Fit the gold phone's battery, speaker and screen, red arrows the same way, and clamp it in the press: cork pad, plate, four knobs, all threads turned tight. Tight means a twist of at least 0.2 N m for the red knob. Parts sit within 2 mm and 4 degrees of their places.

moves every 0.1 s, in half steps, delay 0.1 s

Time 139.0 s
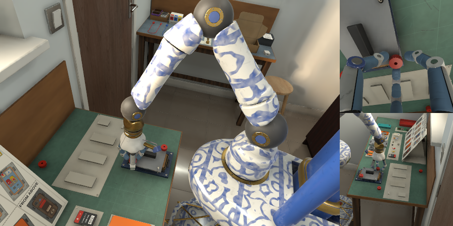C542 R489672369501600501433501426034t500475646i522513647m479512646e533544384

R502498500498396500500
R502500500498396500500
R500500500500394500500
R500500500500394502500e507522541
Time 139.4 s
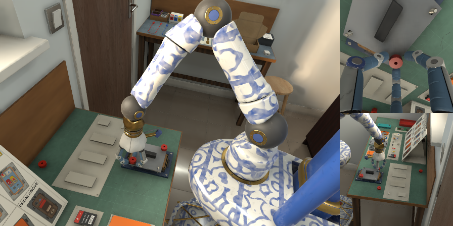C542 R489672369502600500496500400034t500475646i522513647m479512646e535546390

R500500500498396502500
R500500502498396500500
R500500500500394500500
R500500500500394502500
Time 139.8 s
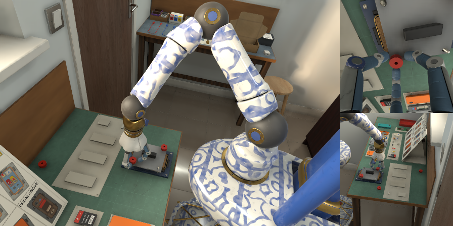C542 R489672369501600501576500435034t500475646i522513647m479512646e536552401

R502500500498402500500
R502498500498440500500
R500500500500480500500
R500500500
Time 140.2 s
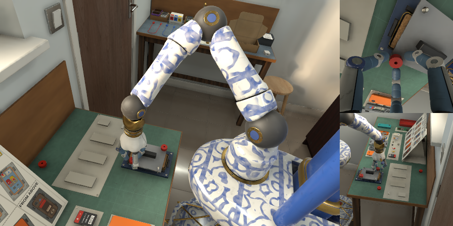C542 R489672369501600501597499476034t500475646i522513647m479512646e537555405

R500500500500500500500
hold
Rt500502500i497498500m502499500
Rt500504500i495497500m504498500
R500500500500502500500t500504500
